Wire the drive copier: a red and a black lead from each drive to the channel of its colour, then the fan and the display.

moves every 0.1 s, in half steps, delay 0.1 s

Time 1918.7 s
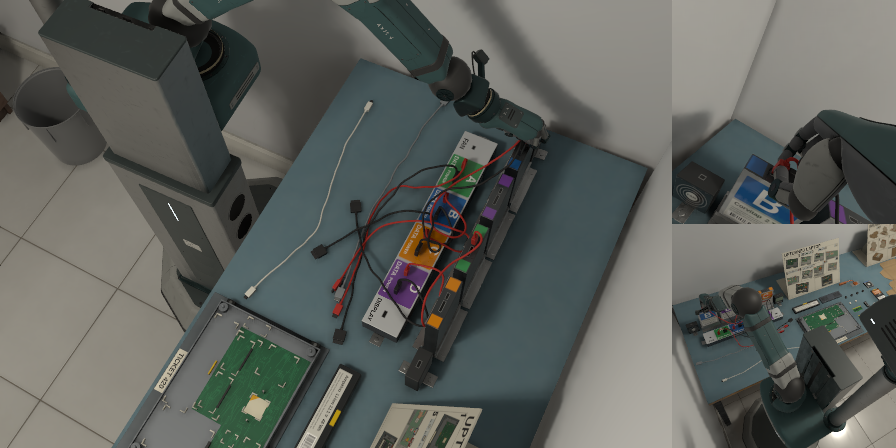C563 R568817449526596512584484448000t517535607i519553610m507545562e469709472

hold
R504498499
R504500499
R504502499
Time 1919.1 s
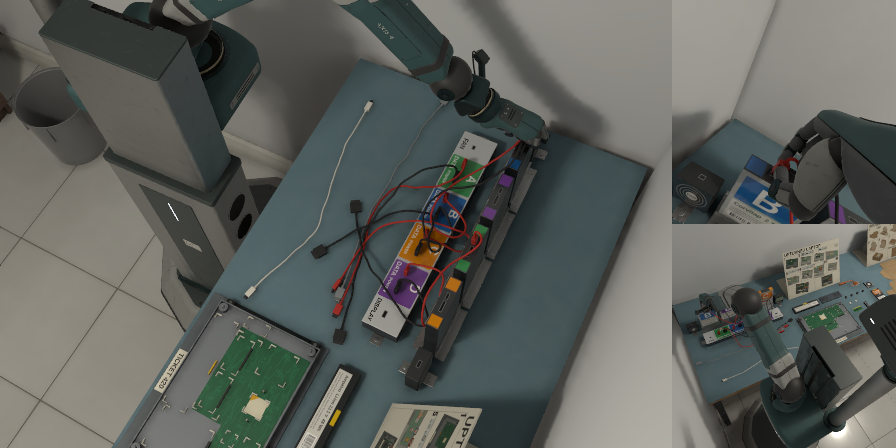C563 R568817449525596512584484448000t517535607i519553610m507545563e470709472

R504504499
R503506500
R503510500
R503512500
hold
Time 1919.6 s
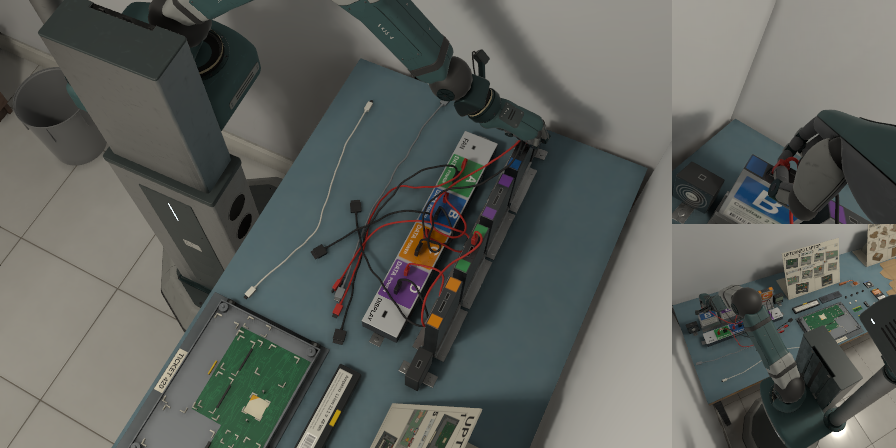C563 R568817449526596512584484448000t517535607i519553610m507545562e470709472

hold
R503506500
R503502500
R503498500502502499500
R503494500
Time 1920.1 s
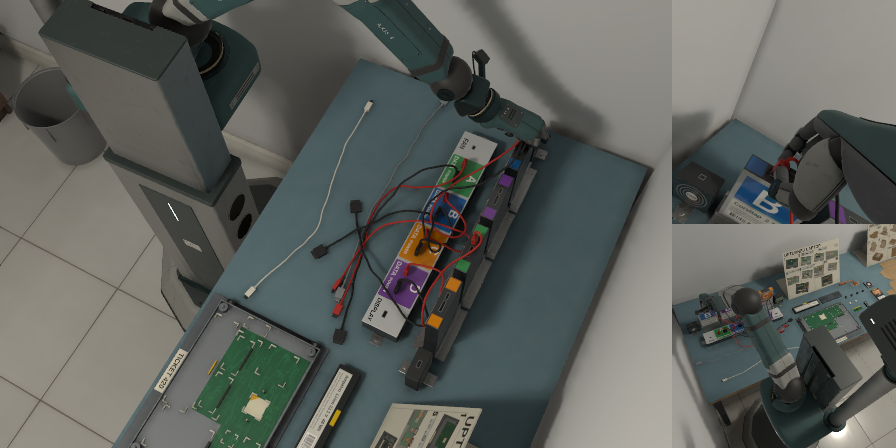C563 R568817449526596513584484448000t517535607i519553610m507545562e469709472

R503494500502502499500
R504496499
hold
hold
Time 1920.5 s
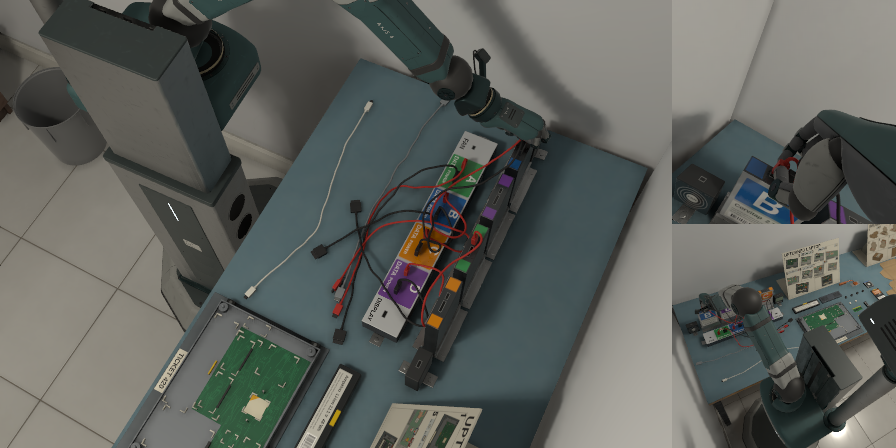C563 R568816449526596513583485447000t517536607i519553610m507545563e469709472

R502500499
hold
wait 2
R498500501
R497500502
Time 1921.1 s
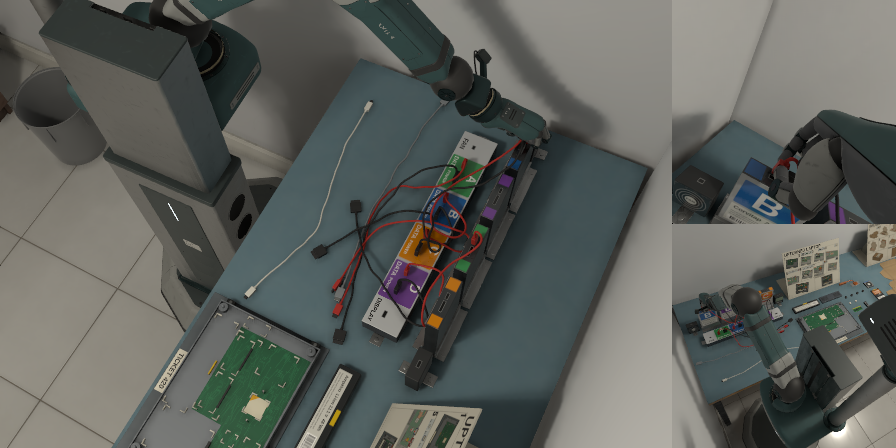C563 R569816449526596513583484447000t517536607i519553610m507545563e469709472

hold
R500502500
R500502500
hold
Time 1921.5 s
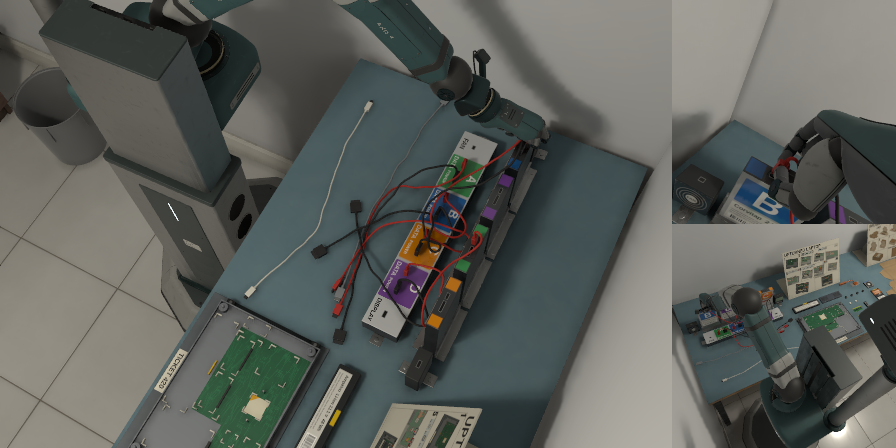C563 R568816449526596513583484447000t517536607i519553610m507545563e469709472

hold
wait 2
R503504500
R503506500
R502508499
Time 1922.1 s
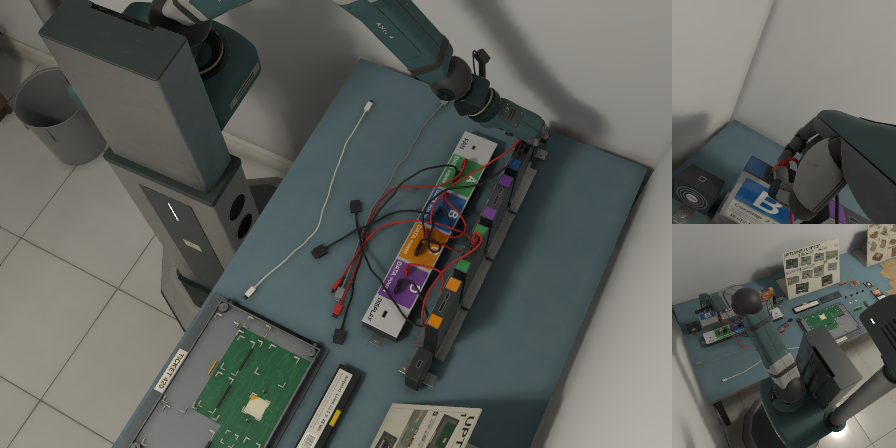C563 R568816449526596513583484447000t517535607i519553610m507545563e469709472

hold
hold
hold
R503502500
R503500500
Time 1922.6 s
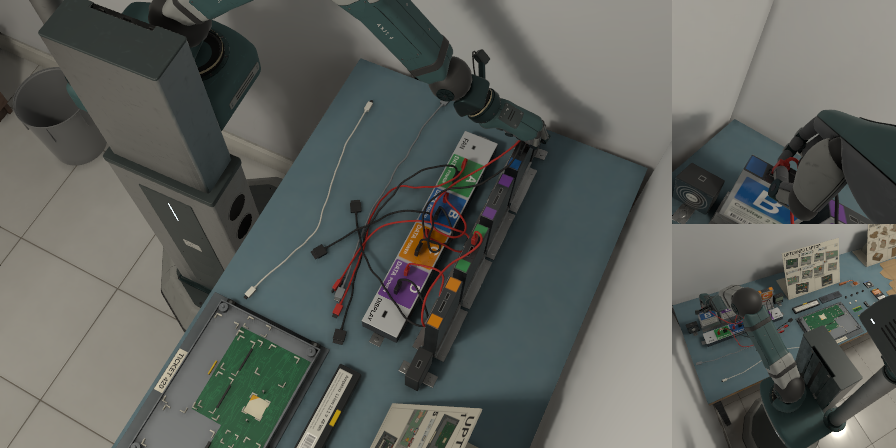C563 R568817449526596513583484447000t517535607i519553610m507545562e470709472

R503496500
R503494500
hold
R503498498
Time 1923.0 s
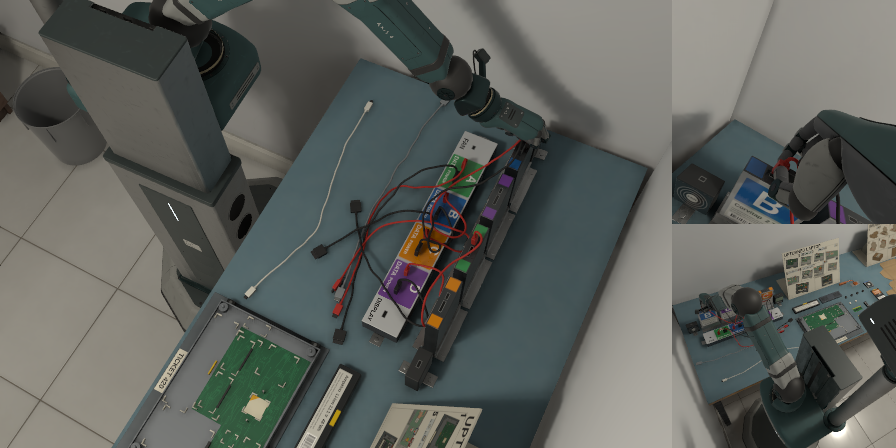C563 R568816449526596513583484447000t517536607i519553610m507545563e469709472

hold
R500500500
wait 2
R498500501
hold
R500500503
hold
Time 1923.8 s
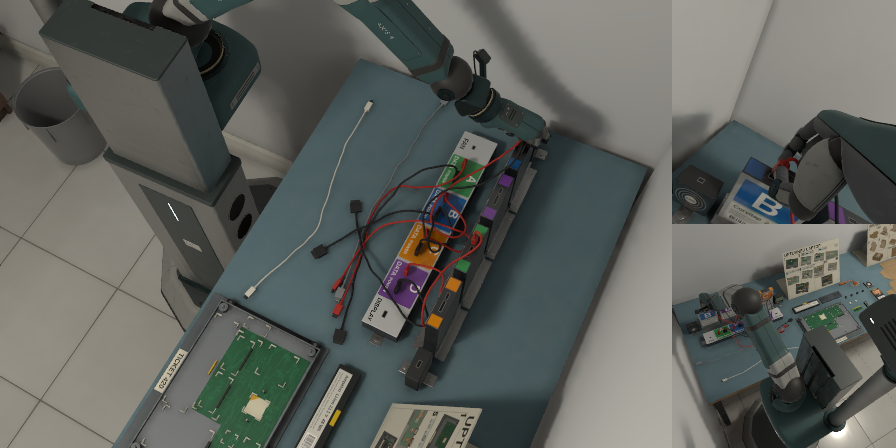C563 R568816449526596513583484447000t517536607i519553610m507545563e469709472

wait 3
R498502501
hold
hold
R502500499
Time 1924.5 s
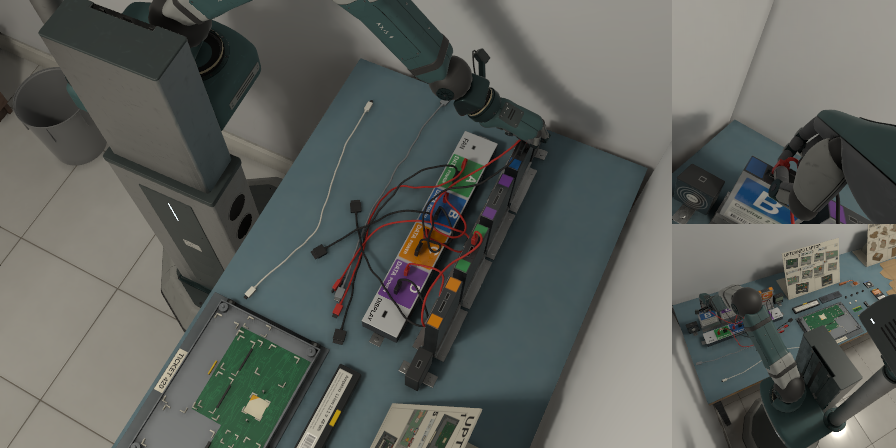C563 R568816449526596513583484447000t517536607i519553610m507545563e469709472

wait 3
R502502499
hold
hold
R503502498
hold
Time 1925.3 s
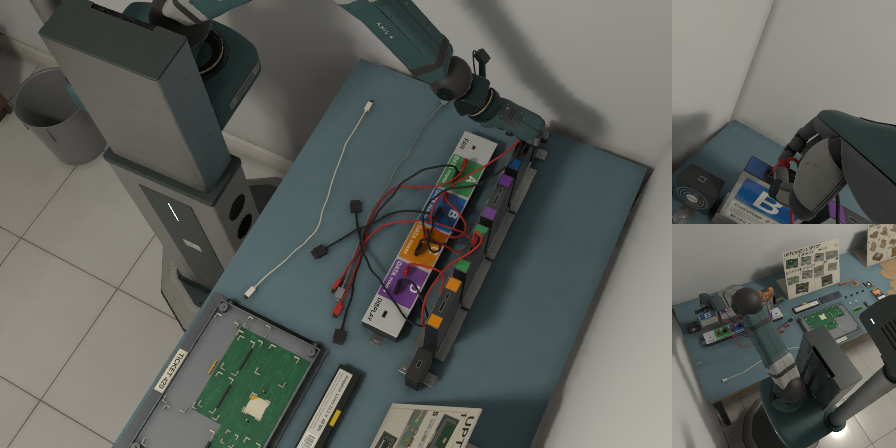C563 R568816449526596513583484447000t517535607i519553610m507545563e469709472

hold
R503502498
hold
hold
R505502496
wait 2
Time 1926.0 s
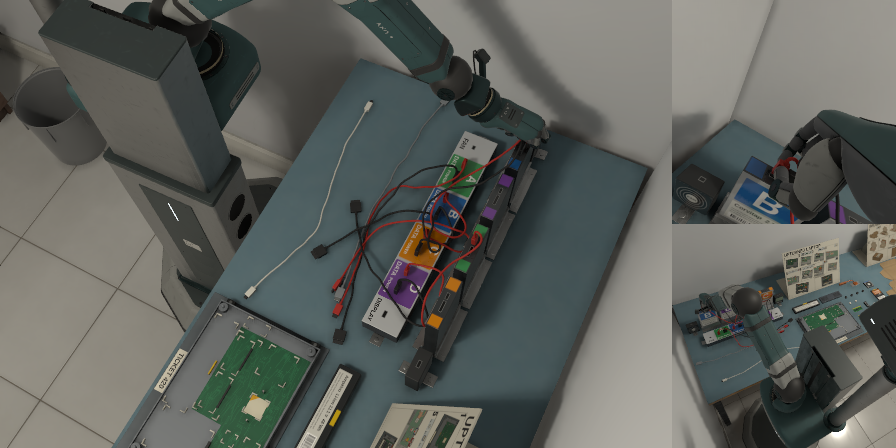C563 R568816449526596513583485447000t517535607i519553610m507545563e469709472

R505504496
R505506496
hold
hold
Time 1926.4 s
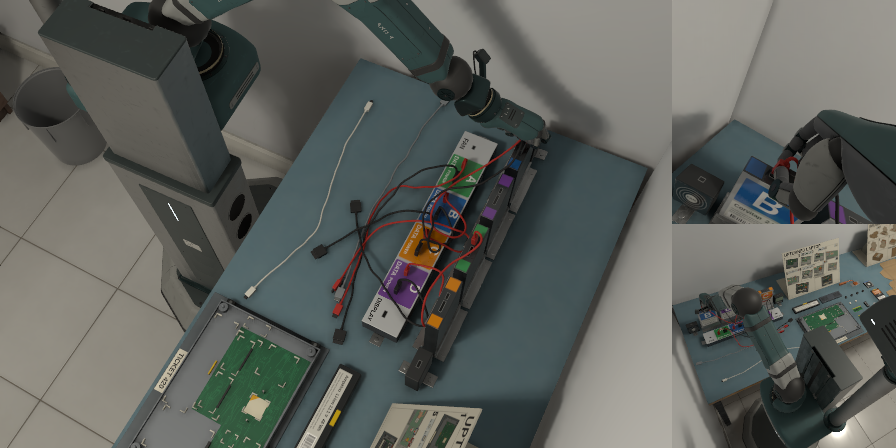C563 R568816449526596513583485447000t517535607i519553610m507545563e470709472

R503504498
R503502500
hold
R503502500
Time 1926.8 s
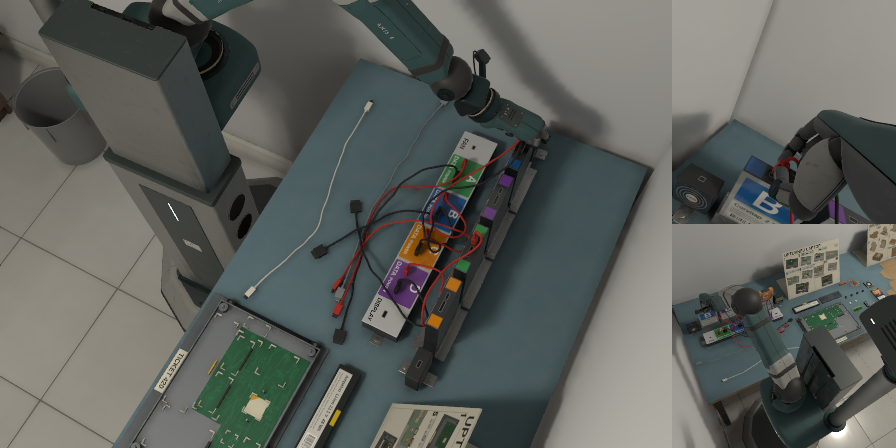C563 R568816449526596513583485447000t517535607i519553610m507545563e469709472

R503504500
R503506500
R503508500
R503510500500498500500
R503510500
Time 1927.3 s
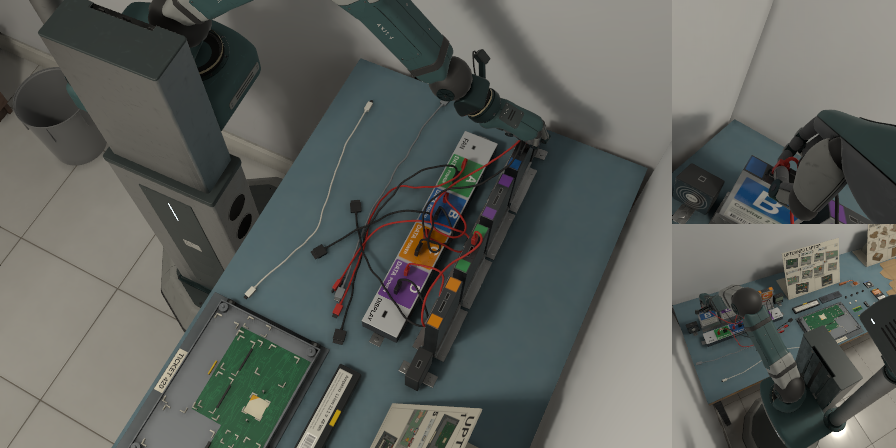C563 R568817449526596513583484447000t517535607i519553610m507545562e470709472

R503512500
R503512500500500500500
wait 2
R501512502
hold
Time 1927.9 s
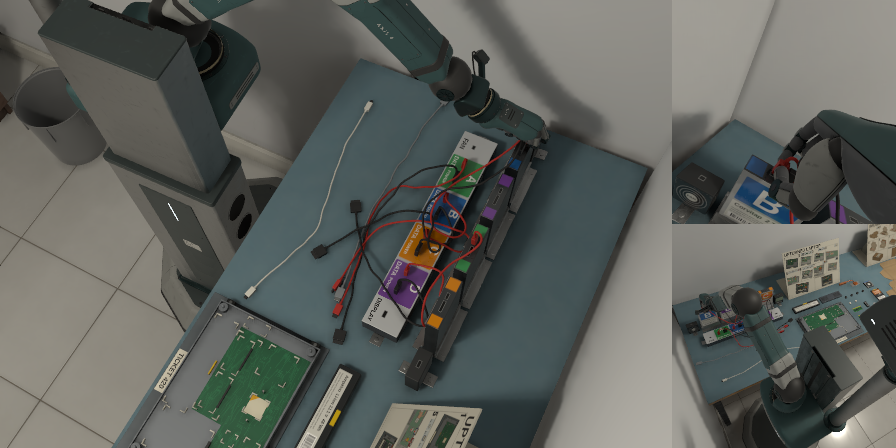C563 R568817449526596513584484448000t517535607i519553610m507545562e470709472

R501514502
R502516503
R500518503
R500520503
hold
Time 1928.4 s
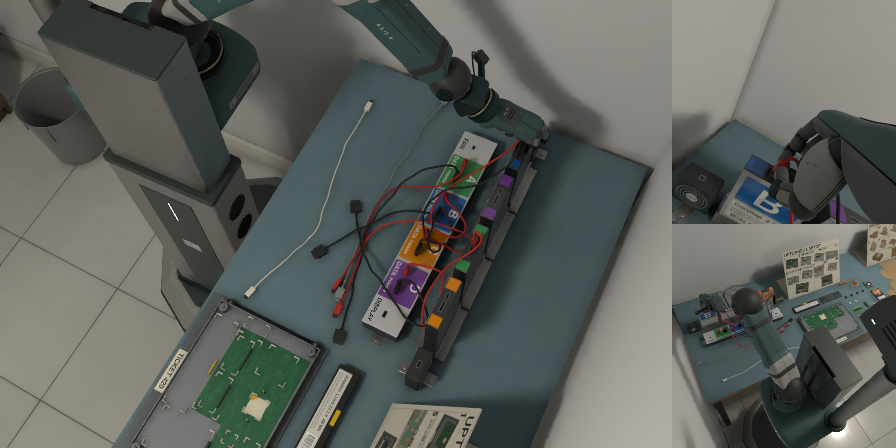C563 R568817449527596512584484448000t517535607i519553610m507545562e470709472

R501522502
R501524502
R500526503
hold
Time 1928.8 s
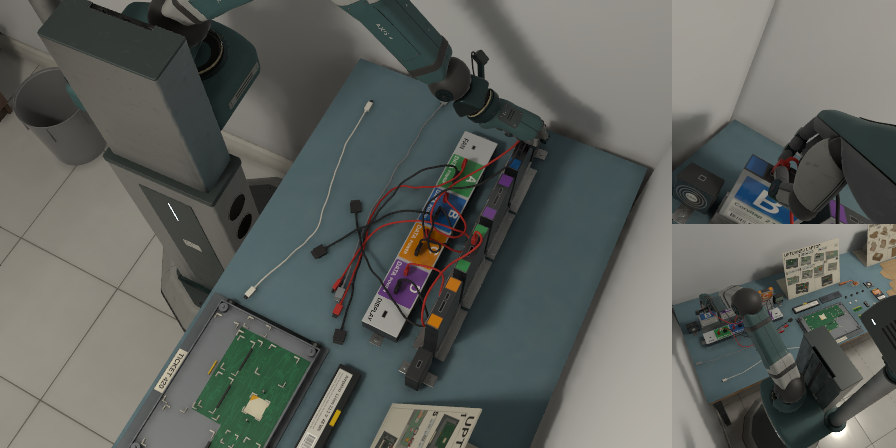C563 R568817449527596512584483448000t517535607i519553610m507545562e470709472

hold
hold
R501520502
R501514502
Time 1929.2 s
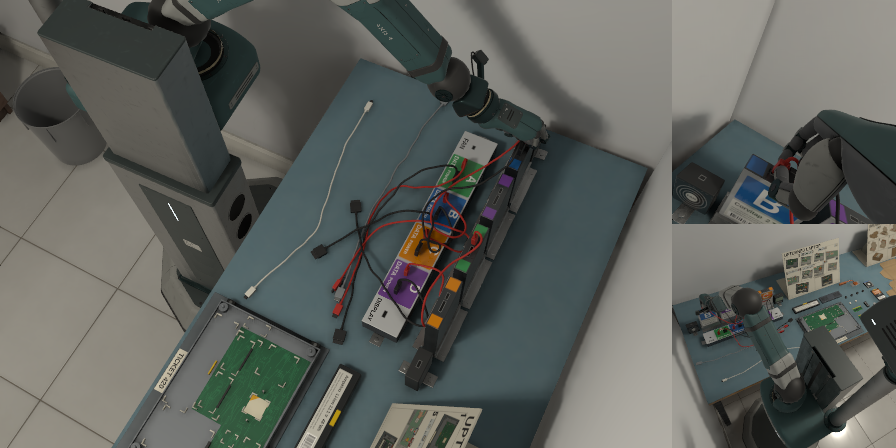C563 R568817449527596512584484448000t517535607i519553610m507545562e470709472

R501506502
R500500503
R500496503
R500494503
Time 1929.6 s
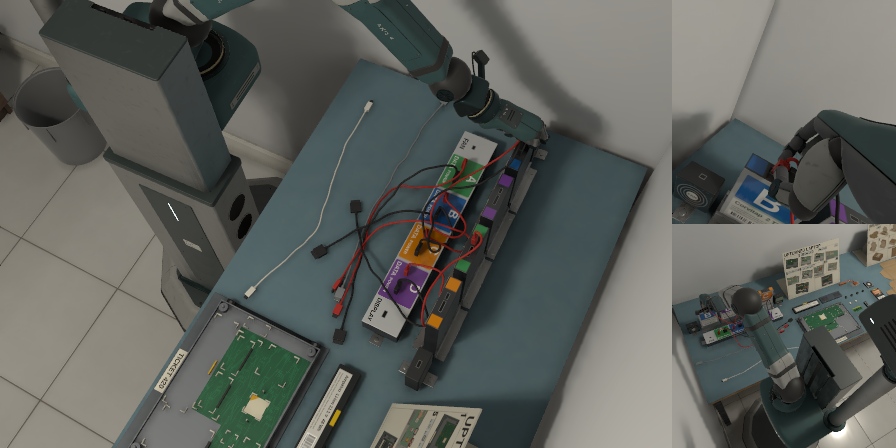C563 R568817449526596513584484448000t517536607i519553610m507545562e469709472

hold
hold
R500496500
R500498500
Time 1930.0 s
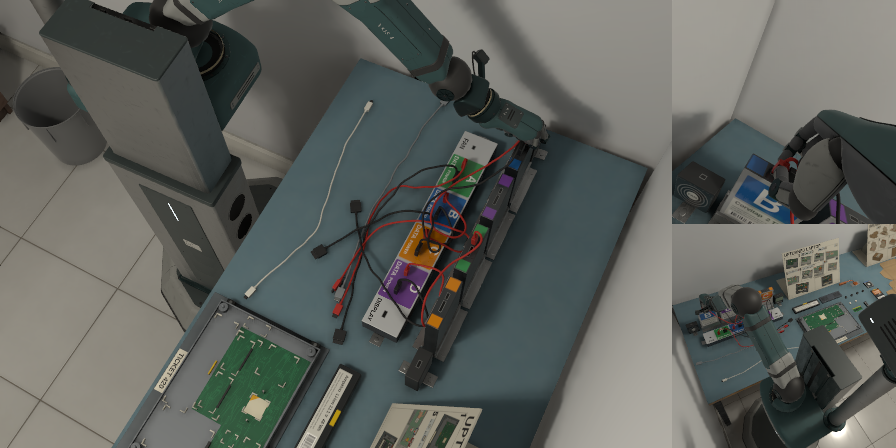C563 R568817449526596513584484448000t517536608i519553610m507545562e469709472

R500500500
R500502500
R500504500
R501506502
R501508502
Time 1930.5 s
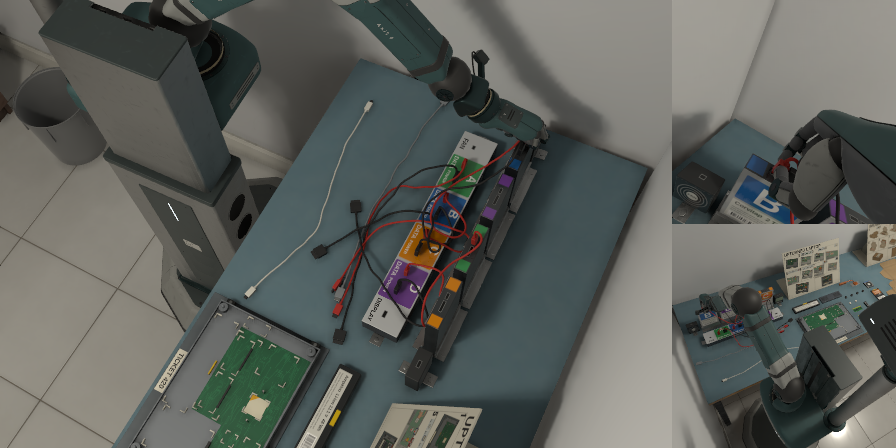C563 R568817449526596513584484448000t517536607i519553610m507545562e470709472

R501510502
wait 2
R501512502
hold
R498514501
R498516501
